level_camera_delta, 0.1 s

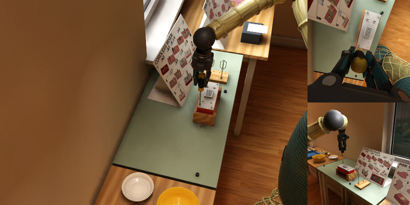R 170 1115 1137, 2 100 1, 95 -1 -31, 31. Base. Camera 1393, -3 74 67, 100 4 0

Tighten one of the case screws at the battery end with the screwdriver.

R500503501500501500491 B500500500
